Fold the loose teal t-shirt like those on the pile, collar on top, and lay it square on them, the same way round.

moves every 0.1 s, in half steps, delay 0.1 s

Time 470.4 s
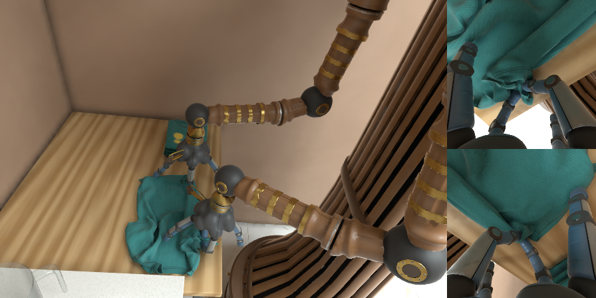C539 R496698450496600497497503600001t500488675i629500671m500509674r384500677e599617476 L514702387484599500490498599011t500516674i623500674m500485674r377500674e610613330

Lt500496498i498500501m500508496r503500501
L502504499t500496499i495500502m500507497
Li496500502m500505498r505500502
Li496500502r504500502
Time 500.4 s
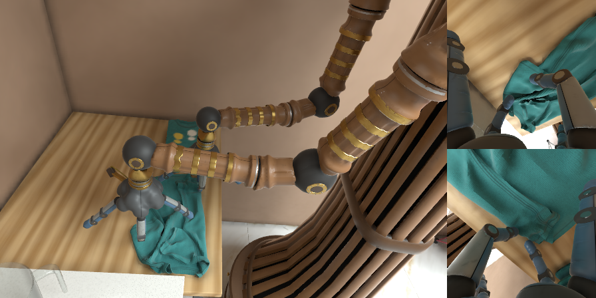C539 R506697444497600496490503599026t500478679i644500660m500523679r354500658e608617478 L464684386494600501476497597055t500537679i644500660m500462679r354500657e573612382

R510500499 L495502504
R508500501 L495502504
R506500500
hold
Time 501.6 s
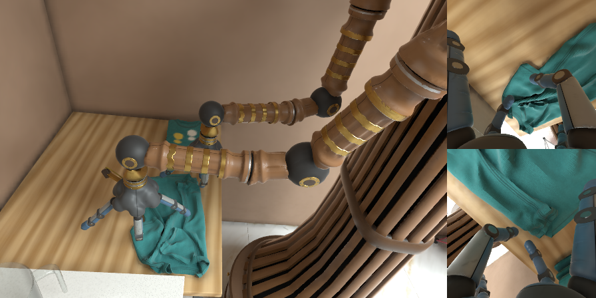C539 R507691444497600496490504599026t500477679i644500660m500523679r354500658e609617478 L462685387497600502473497596055t500537679i644500660m500462679r354500657e569610384

R493482498502498499500t500497500m500502500 L502502499500496494500
R480484496502496496500m500503500 L500502500500496494500
R468488494502494493500 L500502500500496494500
R448488492503494495500t500496500m500504500 L502504499500494494500
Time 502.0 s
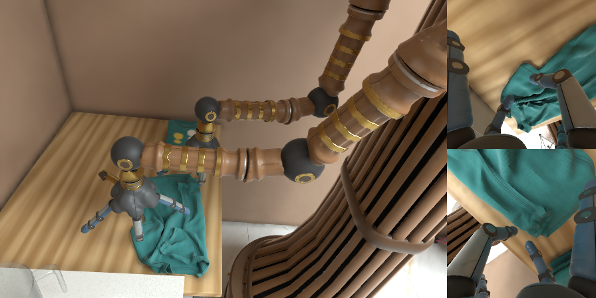C539 R503688443500600497487503599031t500475679i644500660m500525679r354500658e603617476 L462686387502600502470498595055t500537679i644500660m500462679r354500657e566609386

R437488492503494495500t500498500m500502500 L502504499500494494500
R425488491503494495500t500495500m500505500 L502504499500494494500
R419490489503494495500t500498500m500503500 L502504499500496494500
R416490489503492495500t500494500m500506500e399470461 L502502499500496494500
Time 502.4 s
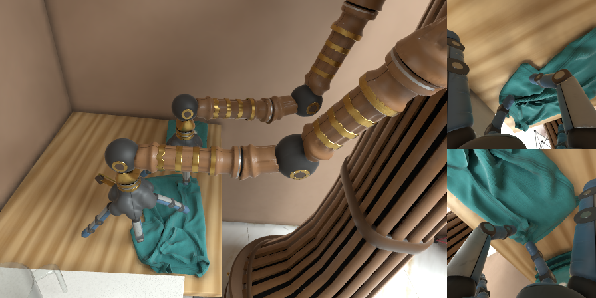C539 R486686441505600500482501598040t500470679i644500660m500530679r354500658e584613470 L462688386506600503466499594055t500537679i644500660m500462679r354500657e562607388

R419490489503492495500t500498500m500502500 L502502499500494494500
R428492488503494495500t500494500m500506500 L503504500502496496500
R437494492502494496500t500498500m500503500 L503504500
R451496493502496499500t500496500m500505500 L503504500
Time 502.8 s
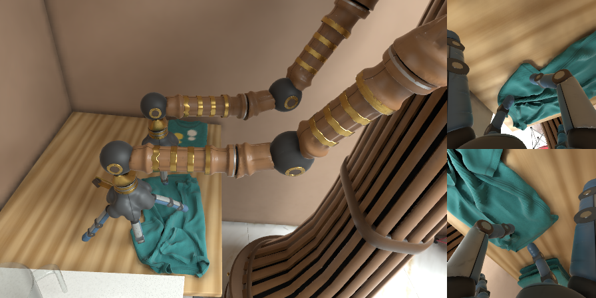C539 R470685439510599502477500597050t500465679i644500660m500535679r354500658e564606463 L462689386509600504463500593055t500537679i644500660m500462679r354500657e560606388

R462498493500498500500 L503506500
R469504492 L503506500
R473508494 L503504500
R478512496501500502500 L501504502
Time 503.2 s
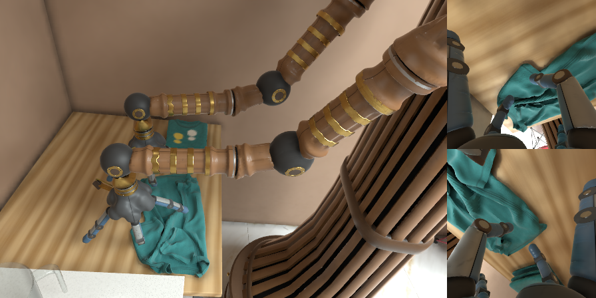C539 R462686437511599502476500597055t500463679i644500660m500537679r354500658e555600461 L462690386509600504463500593055t500537679i644500660m500462679r354500657e560606388

R478514496 L503506500
R483514496 L503506500
R487514498 L503504500
R490512498 L503502500
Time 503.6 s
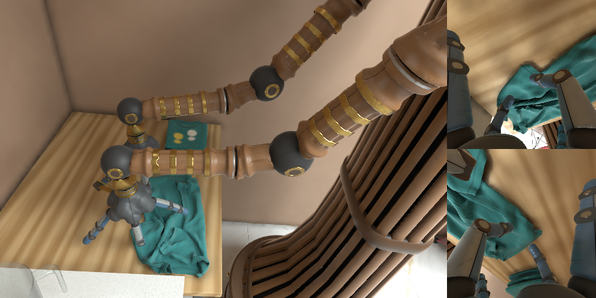C539 R458690436511599503476500597055t500463679i644500660m500538679r354500658e550596460 L462692386509600504463500593055t500537679i644500660m500462679r354500657e560606388

R494510500 L501502502
R497506500
R500500500
L503498500
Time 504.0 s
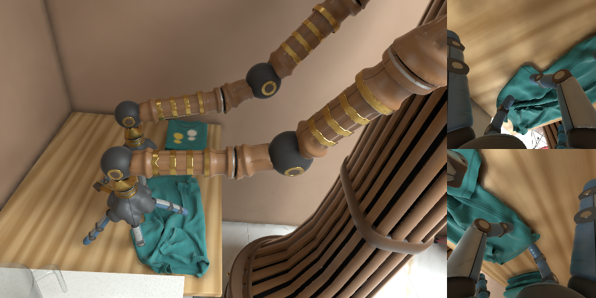C539 R456691436510599503476500597055t500463679i644500660m500538679r354500658e548595459 L462692386509600504463500593055t500537679i644500660m500462679r354500657e560606388

hold
hold
hold
R503502500 L501502502
R504508502 L501506502
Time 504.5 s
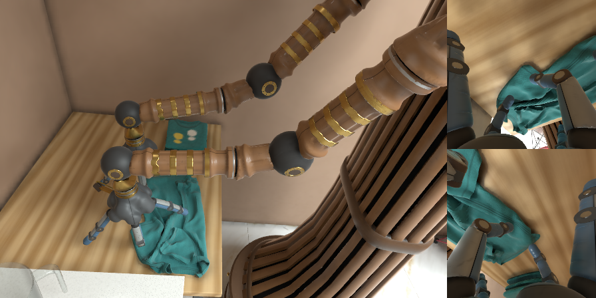C539 R456692436510599503476500597055t500463679i644500660m500538679r354500658e548595459 L462693386509600504463499593055t500537679i644500660m500462679r354500657e560606388

R504512502498500501500 L501510502
R503512503 L503512500
R504514502 L503512500498502501500
R504514502500500503500 L500512500
